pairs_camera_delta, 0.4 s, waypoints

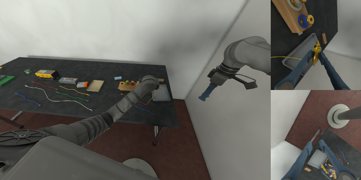R 385 34 503, 0 69 72, -79 44 -42, 28. L 179 -35 768, 40 2 92, 50 -84 -20, 24. Camera 628, 0 -70 -72

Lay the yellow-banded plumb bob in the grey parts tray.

R: position x=+32 y=+10 z=-10 rotation rx=+0.0 ry=-9.9 rz=-10.3 | L: position x=+18 y=-3 z=+26 rotation rx=-28.4 ry=-21.0 rz=-19.6 grip=-24
